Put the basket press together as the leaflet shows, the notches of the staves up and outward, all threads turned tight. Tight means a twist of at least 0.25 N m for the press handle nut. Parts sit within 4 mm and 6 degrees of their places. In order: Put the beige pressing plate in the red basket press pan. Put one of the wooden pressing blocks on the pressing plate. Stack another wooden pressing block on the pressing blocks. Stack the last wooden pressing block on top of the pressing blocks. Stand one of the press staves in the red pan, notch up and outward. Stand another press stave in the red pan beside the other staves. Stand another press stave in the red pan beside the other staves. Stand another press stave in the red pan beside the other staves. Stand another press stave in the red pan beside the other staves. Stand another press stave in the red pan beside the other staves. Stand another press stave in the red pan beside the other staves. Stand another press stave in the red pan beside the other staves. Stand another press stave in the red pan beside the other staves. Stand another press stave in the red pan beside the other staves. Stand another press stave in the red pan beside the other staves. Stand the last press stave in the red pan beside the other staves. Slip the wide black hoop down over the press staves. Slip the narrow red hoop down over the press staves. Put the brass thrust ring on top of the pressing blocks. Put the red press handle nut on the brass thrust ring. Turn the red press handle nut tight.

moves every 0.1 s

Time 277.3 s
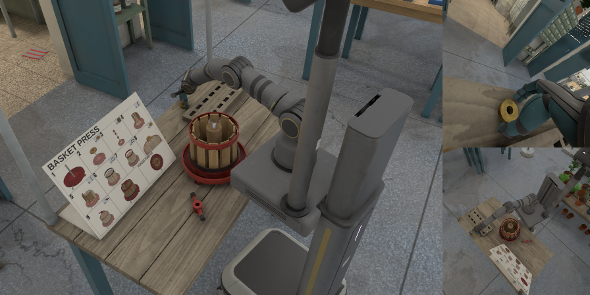C544 R464772596500600500467500594054t512506604i518573606m504573605e519683523

hold
hold
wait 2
Rt500503500i500496500m500497500
Rt500505500i500494500m500495500
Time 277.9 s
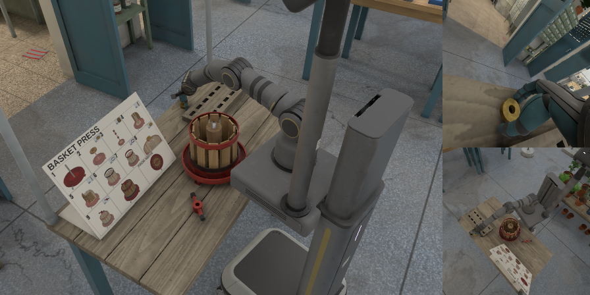C544 R464773596500600500467500594052t512507604i518572605m504572605e519684523

Ri500494500
Rt500505500i500495500m500495500
Rt500504500i500495500m500495500
Rt500504500i500495500m500495500
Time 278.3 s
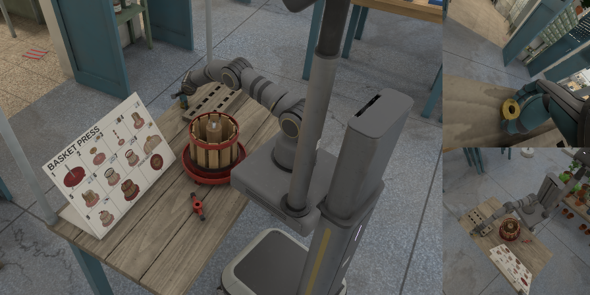C544 R464773596500600500467500594040t513512605i518565605m504565605e519684523

Rt500504500i500495500m500496500
Rt500504500i500501500m500496500
Rt500499500i500501500m500496500
Rm500496500
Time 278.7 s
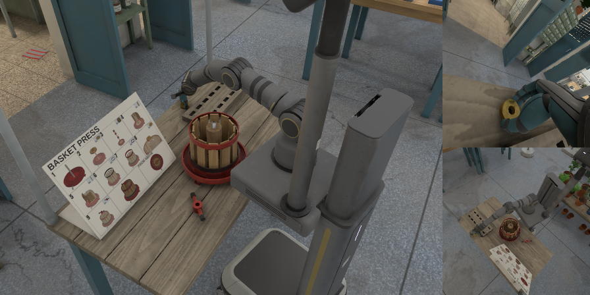C544 R464773596500600500467500594038t513513605i518565605m504562605e519684523

Rt500504500i500497500m499500500
Rt501510499i500494500m500500499
Rt501514498i500492499m500499499
Rt501512498m500497499
R501498500t500508499i500494499
R502486499500498500500
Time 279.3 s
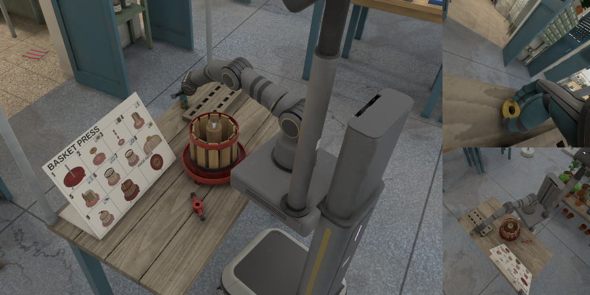C544 R464773596500600500467500594035t513515605i518563605m503562605e519684523

R506473497500495500500
R519464488500482500500
R535463478500468500500
R547467468499456500500t500509499i499494499
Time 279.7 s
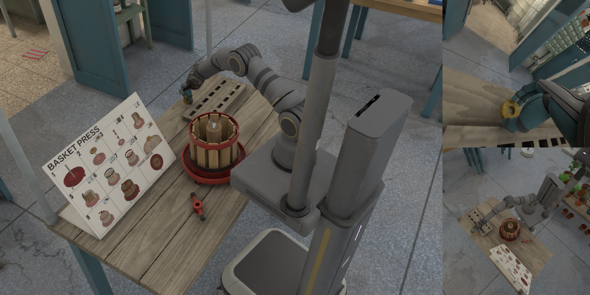C544 R470763592500600500448501586035t513515605i518563605m503562605e524671523

R551469463499450500500t500511498i499492499m501496500
R550468461500447501500t501512498
R550465462500446501500e627504527
R551463463500446502500m500496499e621521515
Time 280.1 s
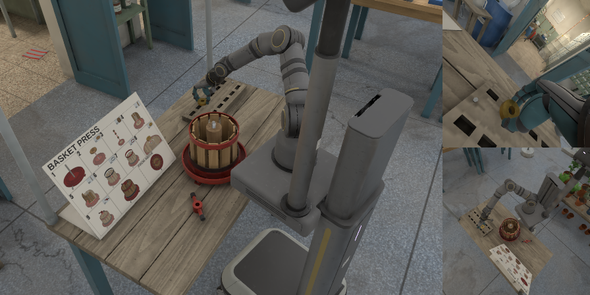C544 R487755580502600499411502545035t512515605i518563606m504561606e558661534

R552461464500445502500e607531504
R552462463500445503500
R552463462500444502500
R550465460500444502500
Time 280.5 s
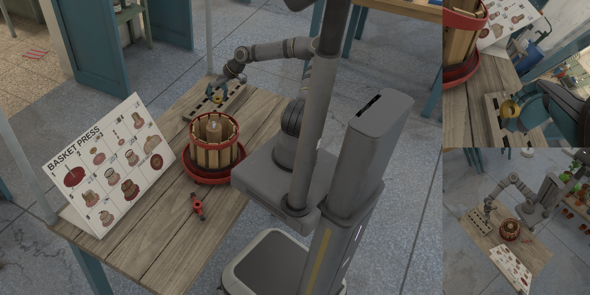C544 R503743568501600501401501487035t513515605i518563606m503561605e588670534

R546467457499444501500
R539467454499444501500
R532468451498443500500e510506496
R522467447499443500500e501502500
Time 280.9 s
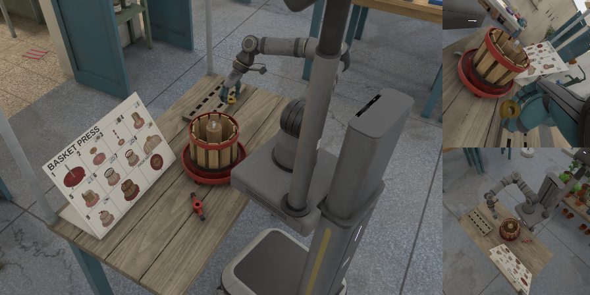C544 R515733553500600501426501433035t513515605i518563606m503561605e597673531

R512468443499443500500
R498469440499446500500
R486471439499450499500
R474474440499455499500
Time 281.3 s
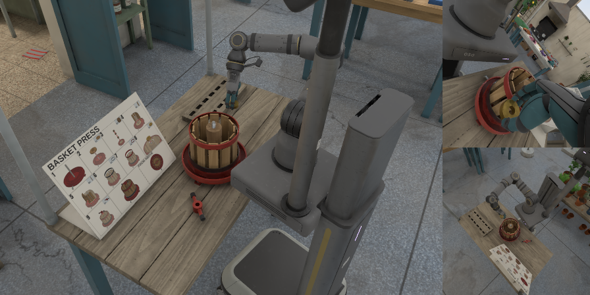C544 R515724535500600501475501403035t513515605i518563606m503561605e593672532

R467476441499458499500
R463478442499461500500
R462480444499463500500
R468487453499470500500e446500508
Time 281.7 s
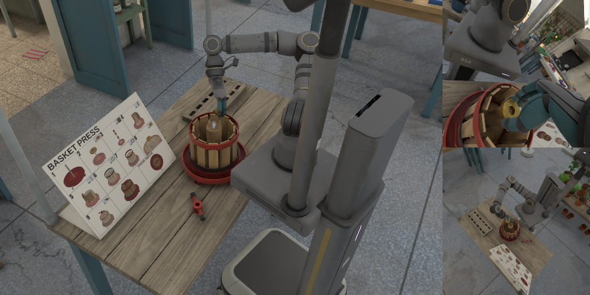C544 R504717516500600500518500402035t513515605i518563606m503561605e576669537

R475497465500477500500
R486502479
hold
R498501497
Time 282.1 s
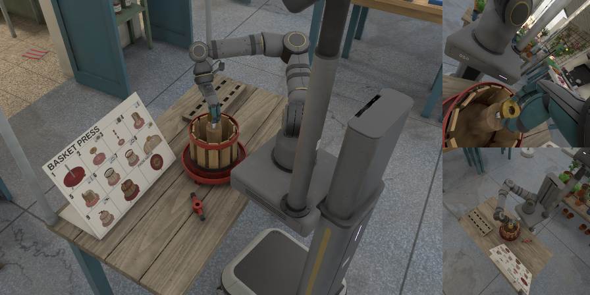C544 R499717509500600501533500406035t513515605i518563606m503561605e565669538

hold
R500500501499500500500
hold
hold
R501506501501500500500
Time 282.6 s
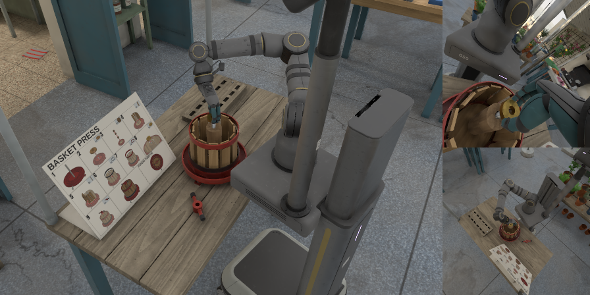C544 R499717509500600500533500406035t513515605i518563606m503561605e565670538

R502512501
R502517501502500500500
R501518501
R500518500
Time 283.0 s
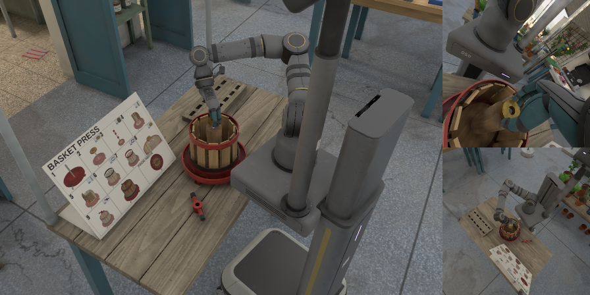C544 R499722509500600501533501406035t513515605i518563606m503561605e565671539

R500517500
R500512501
hold
hold
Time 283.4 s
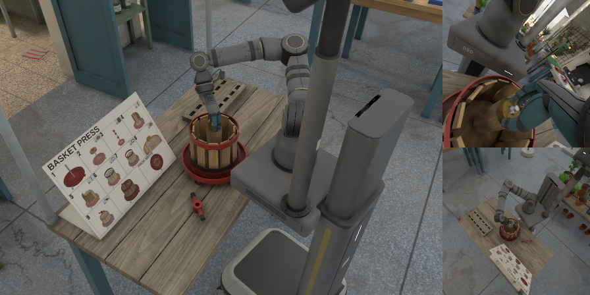C544 R499726509500600502533501406035t513515605i518563606m503561605e565672539

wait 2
Rt500506499i500496499m500498499
Rt500499500i500499500m500499500
Ri500501500m500501500
Rt500498500i500502500m500502500
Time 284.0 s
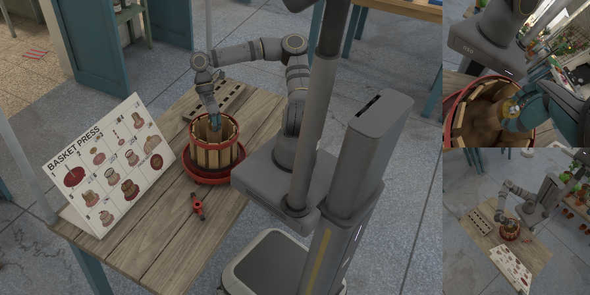C544 R499726509500600502533501406037t512514605i518564606m503562605e565672539

Rt500498500i500502500m500503500
R500500500t500497500i500503500m500503500
Rt500493500i500507500m500508500
hold
hold
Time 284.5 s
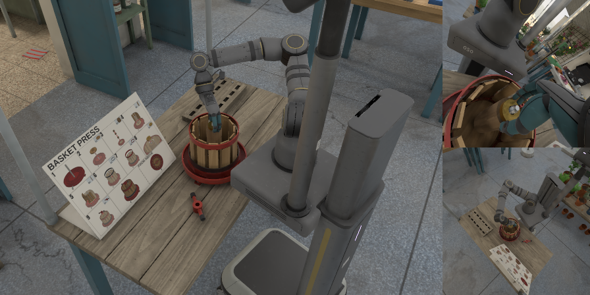C544 R499726509500600502533502406050t512508605i518571606m503570605e565672539

hold
R500492500t500498500i500502500m500502500
R500480500
R498470493500493500500m500502500
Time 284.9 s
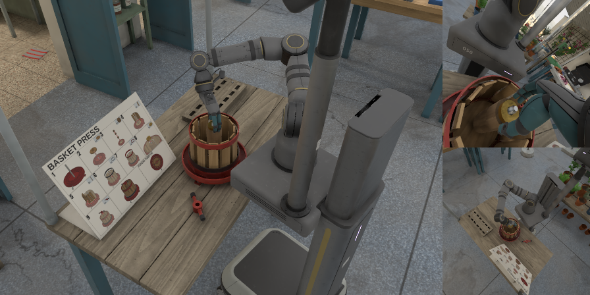C544 R499724509500600502533501406055t512505605i518573606m503573605e565671539

R495468479500481500500
R490475462499467500500
R487485449500456500500
R485493441499450499500t501501500m500499500e431502485
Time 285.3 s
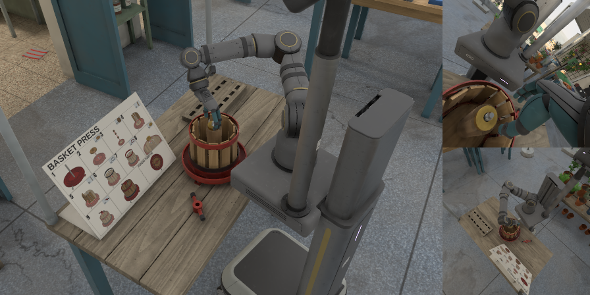C544 R497716500499600501558501418056t512505605i518574606m503574605e555668537

R484498438500447499500t501506500i500497500m500498500e428499476
R484500437499446499500t500501500i500501500m500499500e430486462
R484501437499446500500t500499500i500500499e436476450
R485504437499446500500t500498500e442471439
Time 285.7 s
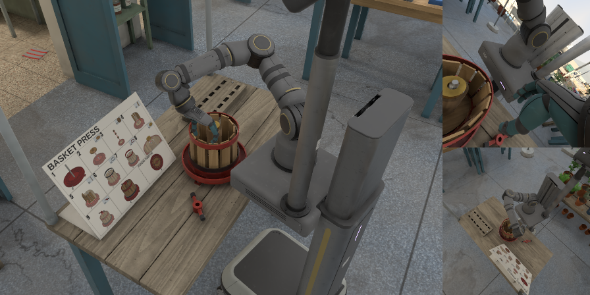C544 R491716480500600501593500464053t513507605i518573606m503572605e533665527

R485510437499446500500e446482437
R486522442499450500500
R488537451499457500500
R491551464499469501500i500500501
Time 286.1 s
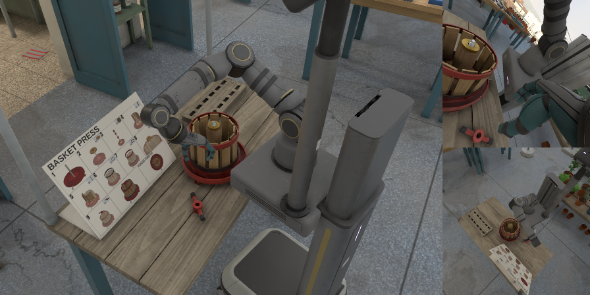C544 R487721461501600500598499520054t513506605i518573605m503572605e516663508

R495561478500481501500
R498567489500490501500
R500569496
R501564500
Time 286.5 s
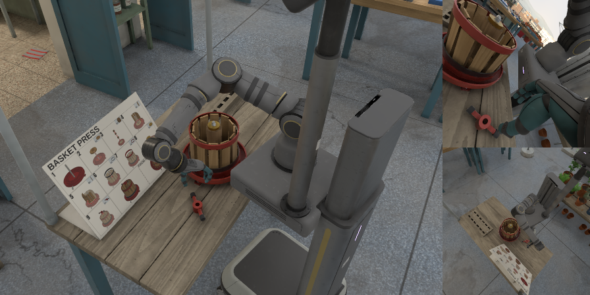C544 R485739456500600500593499536054t513506605i518573606m503572605e508672502

R501554501
R501538501e494521499
R501521501
hold
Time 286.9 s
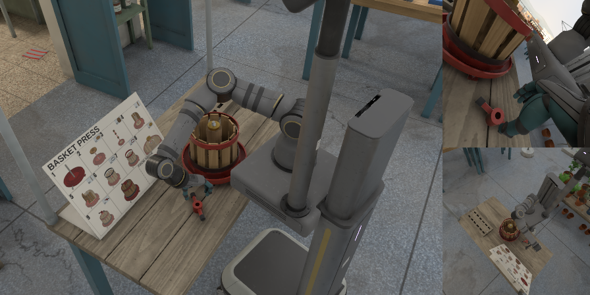C544 R485756455500600500593500537054t513506605i518573606m503572605e505680501

hold
hold
hold
R500510500i500501500m500499500
R501521500500501500500t500505500i500498500m500498500
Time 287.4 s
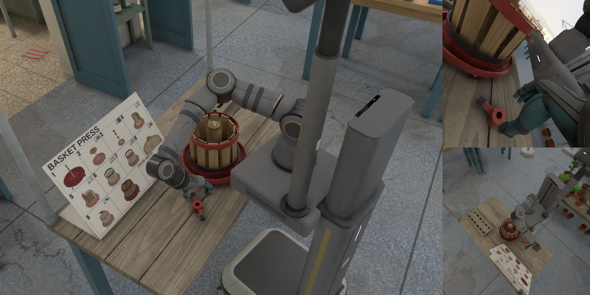C544 R485757455500600500593500537054t513506605i518573606m503572605e505680501

R501530500t500501500i500499500
R501532500t500503500i500497500m500497500
R501531501t500500499i500501500m500499500
R501527501t500504500i500499500m500498500
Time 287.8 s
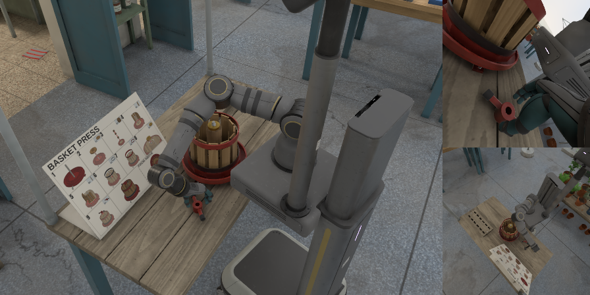C544 R485766455500600500593500536050t513509605i518571606m503570605e504685499

R501518501t500501500m500499500
R500509501t500502500i500500499
Rt500499500i500498500
Ri500498500
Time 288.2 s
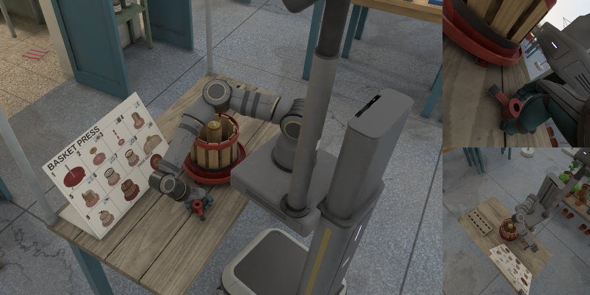C544 R485772455500600500593500536047t513511604i518571605m503569605e503688498

hold
hold
Rt500505500i500495500m500495500
hold
Ri500495500m500495500
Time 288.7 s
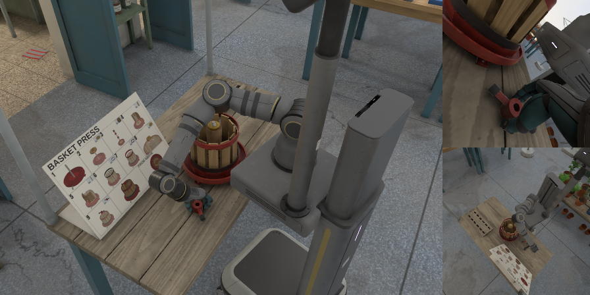C544 R485772455500600500593500536039t513514605i518565606m503565606e503688498

Rt500504500i500494500m500494500
Rt500504500i500494500m500495500
Rt500504500i500494500m500494500
Rt500504500i500494500m500494500
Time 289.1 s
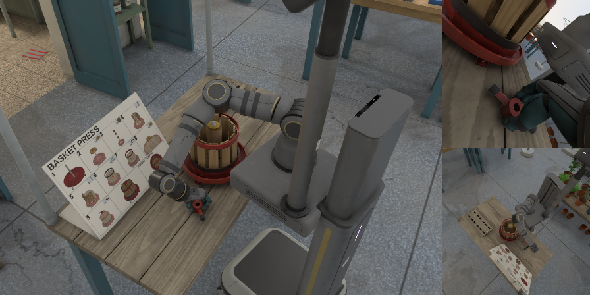C544 R485772455500600500593500536030t513517605i518560606m503558606e503688498

Rt500499500i500499500m500494500
Rt500503499i500497499m500499499
Rt500509498i500494498m500499498
Rt500512498i500493499m500499499
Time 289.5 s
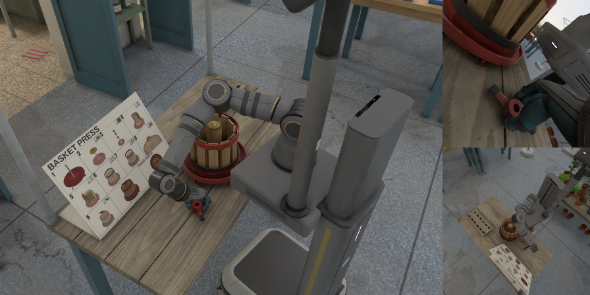C544 R485772455500600500593500536028t513517604i518558605m503557605e503688498

Ri499494499m500498499
R501492501i499493498m500497499
R501478501t501510498
R501460501t501511498e506480509
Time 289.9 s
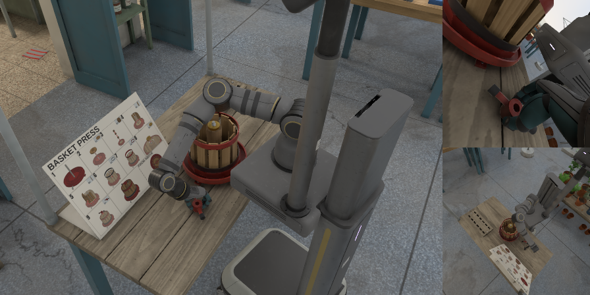C544 R485770455500600500593500536027t513518604i518558605m503557605e503687498

R500443501
R500432501
R500427501t501513497i500491498m501496499
R501425502t502514497
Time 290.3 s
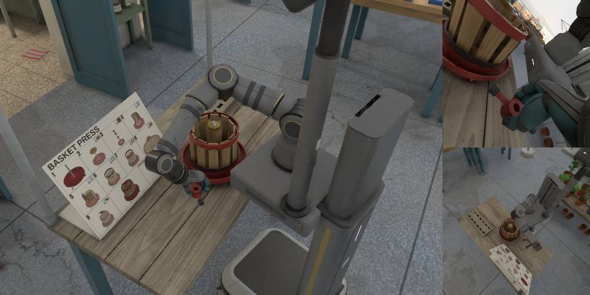C544 R485748455500600500593500536027t513518604i518558605m503557605e506677501

R502425503500501500500e515467506
R503427509500503500500
R505430518500505500500
R508438531500509499500
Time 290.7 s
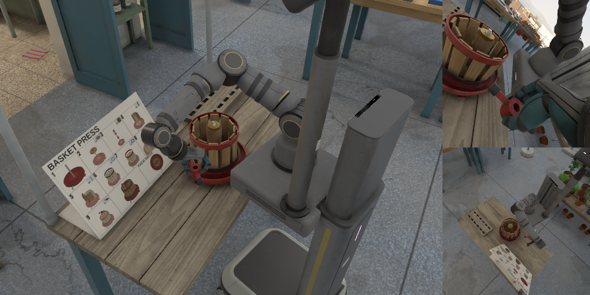C544 R486728457499600500594501534027t513518604i518558605m504557605e512666504

R512449545500513499500
R515463557500516499500
R517477566500518500500
R518488570500520500500
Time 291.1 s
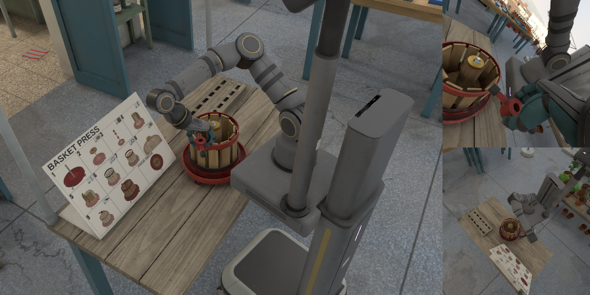C544 R490714476499600500599501516027t513518604i518558605m504557605e524658514

R518495572500521500500
R518498572500521499500e547500532
R519500572500521499500
R517503564500518500500
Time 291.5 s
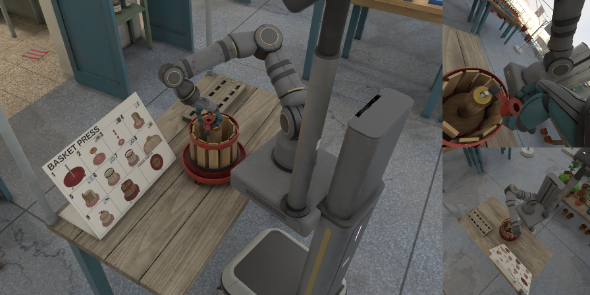C544 R495713496500600499600500496027t513518604i518558605m504557605e540657525

R514508550500514500500
R509510533501509500500
R504508517
hold
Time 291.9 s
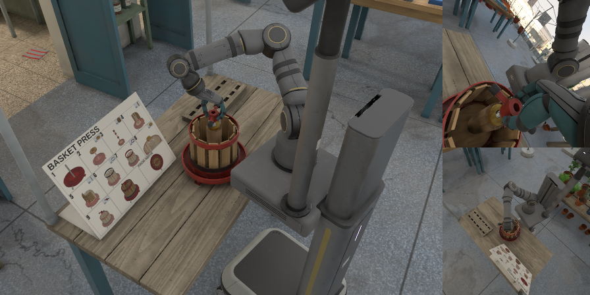C544 R499716509500600500598500482027t513518604i518558605m504557605e547658529

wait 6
R500499500
hold
hold
R500504500499500501500
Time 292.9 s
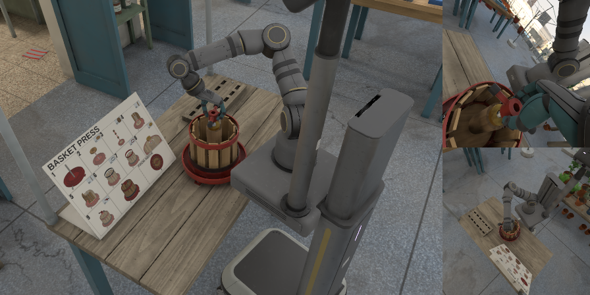C544 R499716509500600500598500482027t513518604i518558605m504557605e547658529

R500509500
R500512500
R501511501499502501500
R501507501500511500500
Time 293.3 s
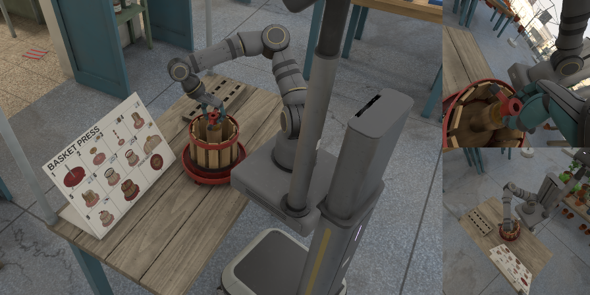C544 R499720509499600499598501481027t514519604i518559605m504557605e547659530

R501503501500523501500
R500501501500536500500
R500501501500545500500
R500501501500550500500
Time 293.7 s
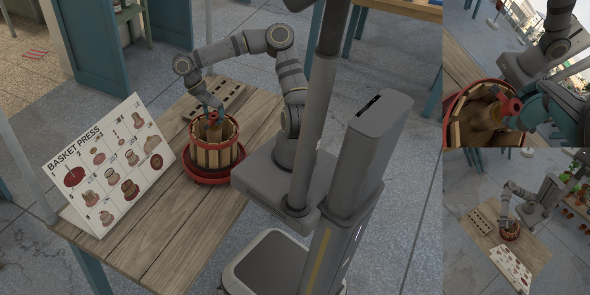C544 R499720509498600500585502447027t513519604i519558605m504557605e551659531

R500501501500553500500
R500501501500553500500
R500501501499554500500e536492498
R500501501499553500500
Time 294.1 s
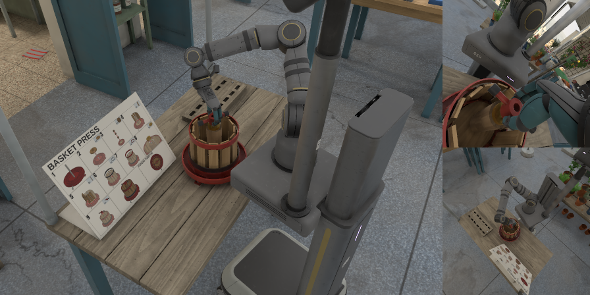C544 R499720509498600501543502410027t513519604i519558605m504557605e560656531

R500501501499554500500
R500500501499553499500
R500500501499554499500t503513497i499490498
R500500501499553500500
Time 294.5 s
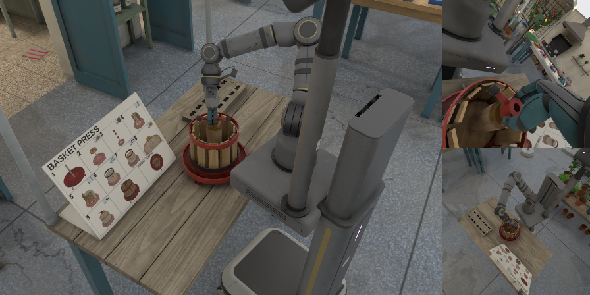C544 R499720509499600501486501401027t513519604i519558606m504557605e572651527

R500500501500552500500
R501501501500546500500
R501501501500538500500
R500501501499525500500
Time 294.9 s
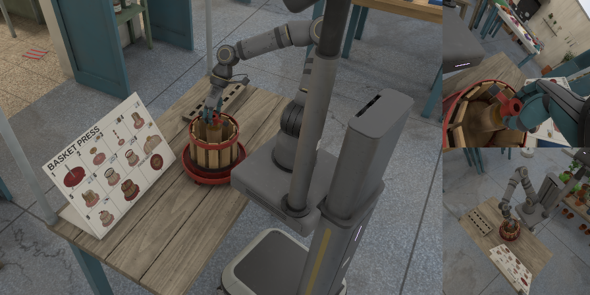C544 R499720509500600502441501420027t513519604i518558606m504557605e582645517

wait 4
Rt502507499i499495499m500498500
Rt499500500i500499500m500499500
Rt500499500i500501500m500501500
Rt500498500i500502500m500502500
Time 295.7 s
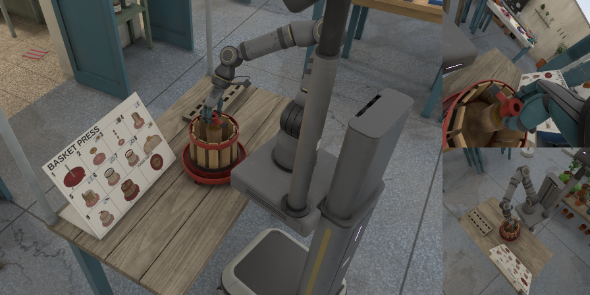C544 R499720509500600501435501424030t513517604i519560606m504558606e584644515

Rt500498500i500502500m500503500
Rt500497500i500503500m500503500
R500500500t500493500i500508500m500509500
Rt500495500
Ri499505499
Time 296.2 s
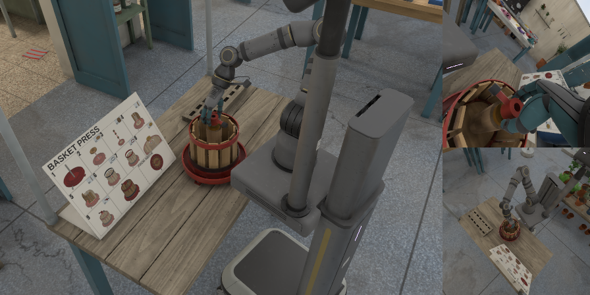C544 R499721509500600501435501424043t513512604i519567606m504566606e584644515

Ri499501499
hold
hold
R500495501497500503500
R501487502491500508500
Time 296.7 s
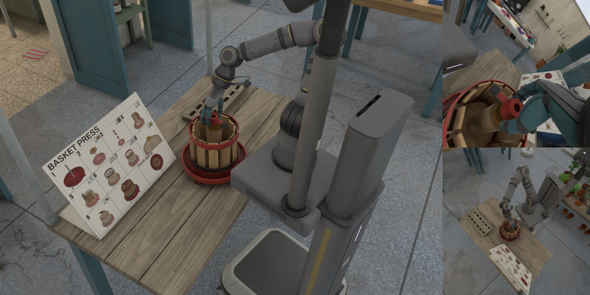C544 R499720509499600500435499424045t513511604i518568605m504569606e584644515

R502480503485500512500
R503477504482500514500
R502480503484500512500
R501488502
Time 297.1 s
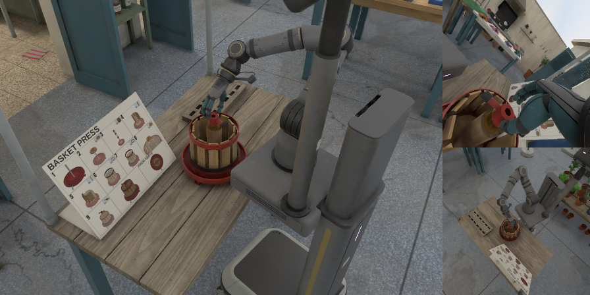C544 R499714509486598484436479426045t513511604i518568605m504569606e592652520

hold
hold
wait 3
Rt504502500i500503500
Rt525515499i501514499m500509501
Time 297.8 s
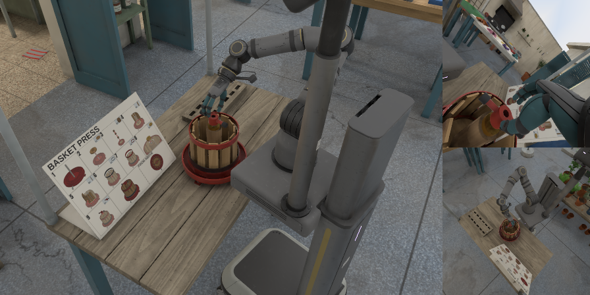C544 R499713509483597480437474427045t513511604i518568605m504569606e594654521

Rt542534488i502531493m500529500
Rt541551474i504540484m500546490
Rt518558463i504536479m500547480
Rt496547466m500532481
